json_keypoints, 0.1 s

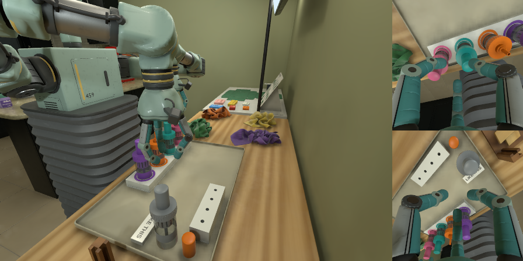R 536 -226 223, -1 0 -100, -96 -28 1, 38, tips 0 -27 146, 23 14 146, -24 13 147. L 385 91 212, 0 0 -100, 21 -98 0, 44, tips 0 30 146, 26 -15 146, -26 -15 146. Base. Camera 739 -537 431, -35 85 -39, 93 37 -2
{"right": {"points": [536.9, -226.3, 342.7, 563.8, -217.8, 222.5, 508.0, -234.1, 222.9], "thumb": [0.0, -26.9, 146.3], "index": [23.3, 13.8, 146.0], "middle": [-23.8, 13.2, 146.6]}, "left": {"points": [385.7, 91.0, 331.7, 392.4, 59.5, 211.7, 378.6, 122.4, 211.7], "thumb": [0.0, 29.8, 146.0], "index": [26.5, -14.9, 146.0], "middle": [-26.2, -15.4, 146.3]}, "base": [0.0, 0.0, 0.000]}

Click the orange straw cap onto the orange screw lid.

{"right": {"points": [586.9, -263.6, 320.9, 615.6, -257.7, 200.9, 557.9, -269.2, 200.9], "thumb": [0.0, -27.2, 146.4], "index": [23.6, 14.1, 146.1], "middle": [-23.8, 13.4, 146.3]}, "left": {"points": [432.1, 140.2, 343.3, 438.7, 108.4, 223.3, 424.8, 171.6, 223.2], "thumb": [0.0, 30.8, 146.9], "index": [26.2, -15.7, 147.0], "middle": [-26.0, -15.6, 146.4]}, "base": [-0.2, 0.1, 0.000]}
